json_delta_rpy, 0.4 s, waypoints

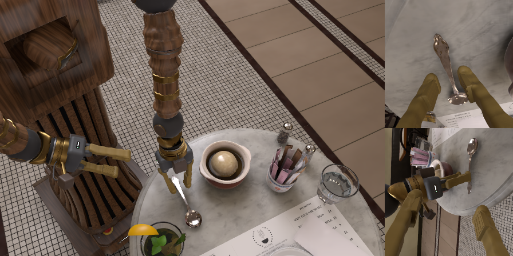R 393 -8 158, 54 70 -47, -29 -37 -88, 71. L 485 105 39, 30 -10 -95, 30 95 0, 26. Camera 788 -149 863, -42 40 -82, 66 75 3

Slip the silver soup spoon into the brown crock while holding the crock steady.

{"right": {"position": {"x": -0.2, "y": -0.2, "z": 0.1}}, "left": {"position": {"x": 1.7, "y": -0.5, "z": 0.1}, "rotation": {"roll": 0.1, "pitch": -0.3, "yaw": -0.2}}}
